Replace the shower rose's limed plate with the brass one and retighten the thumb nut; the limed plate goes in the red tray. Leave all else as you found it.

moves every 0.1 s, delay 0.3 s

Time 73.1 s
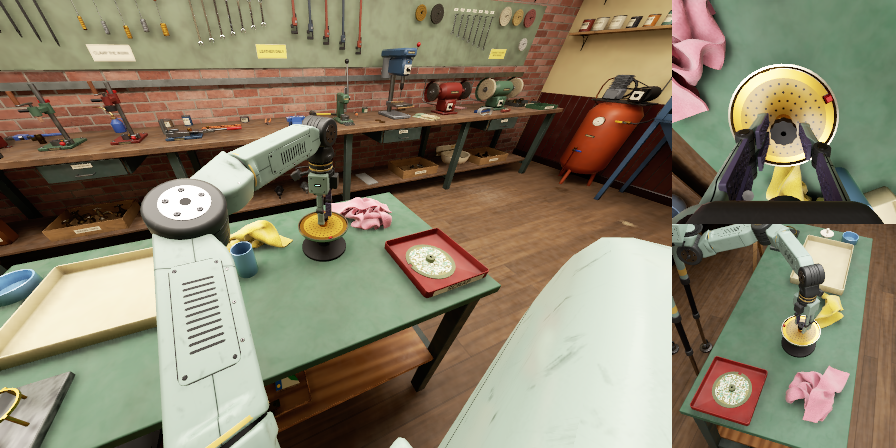C536 R493594394500600500485500401038e452544314

hold
hold
hold
hold
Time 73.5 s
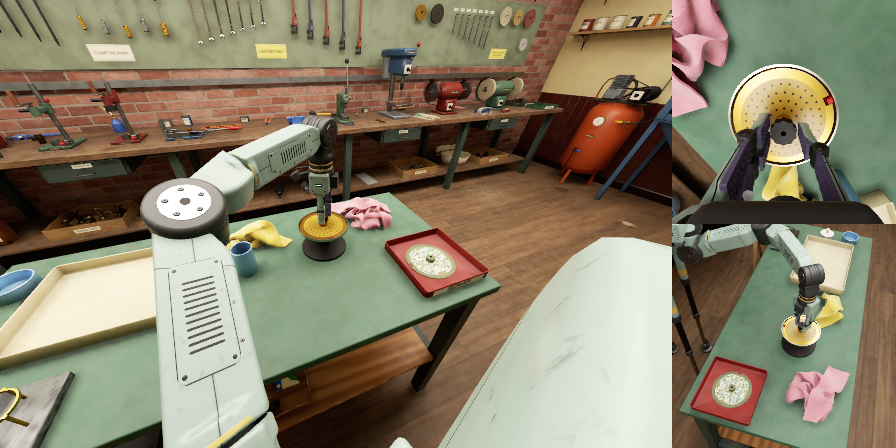C536 R493594394500600500487500401032e452544314

hold
hold
R500500499500504500500
R500500499500524500500
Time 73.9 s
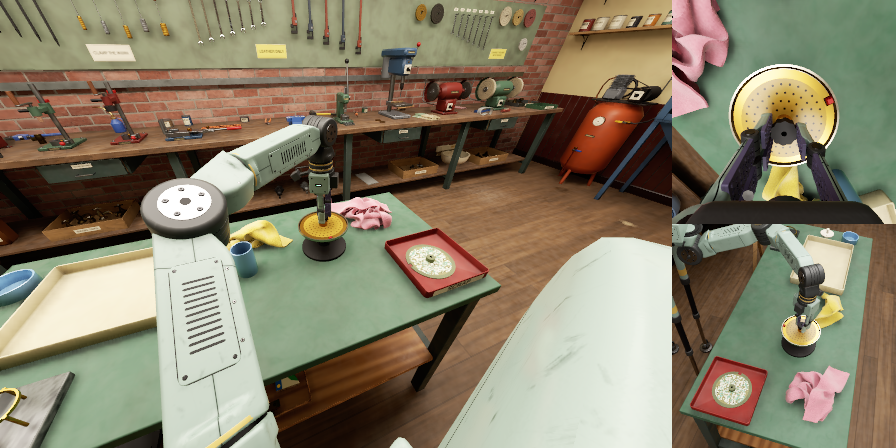C536 R493594394500600500487500401029e452544314

R500500500500544500500
R499500500500553500500
R499500500500556500500
R499500500500555500500
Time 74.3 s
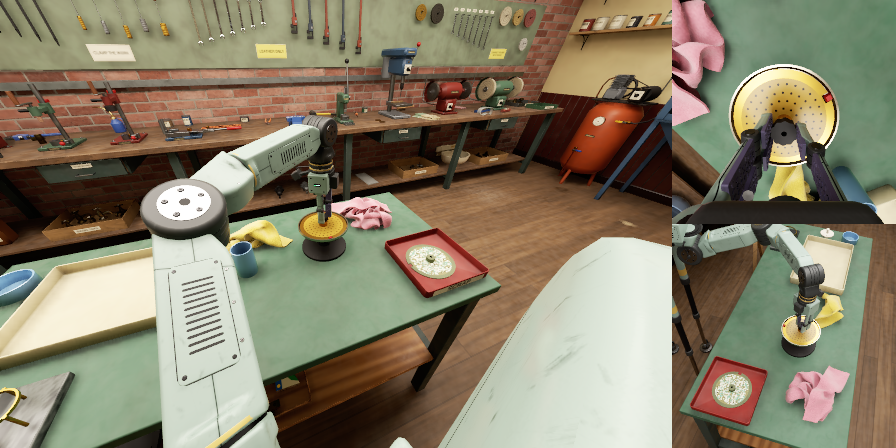C536 R493594394500600500472500404029e452545314

R499500500500556500500
R500500500500555500500
R500500500500554500500
R500500500500556500500
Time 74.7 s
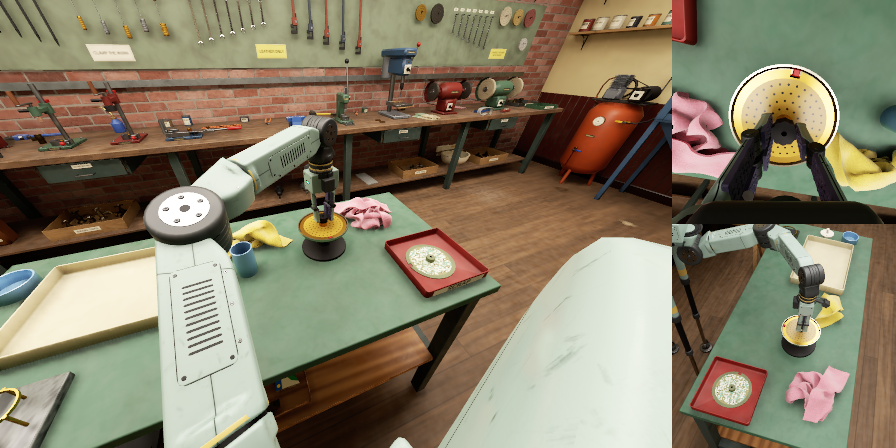C536 R493594394500600500411500455029e451548315

R500500500500556500500
R500500501500554500500
R500500501500555500500
R500500501500556500500
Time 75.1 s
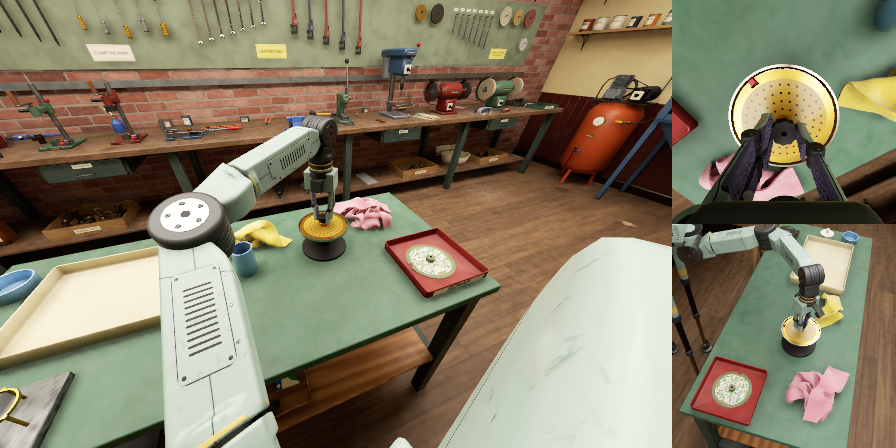C536 R493594394500600500407500537029e451551316

R500500501500556500500
R500500501500555500500
R500500501500555500500
R500500500500556500500
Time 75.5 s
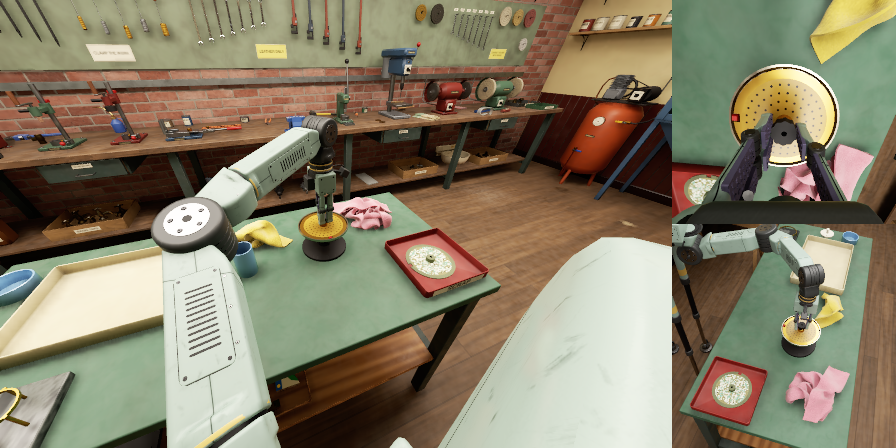C536 R493594394500600500464500593029e451553317

R501500500500555500500
R501500500500556500500
R501500500500556500500
R501500500500555500500
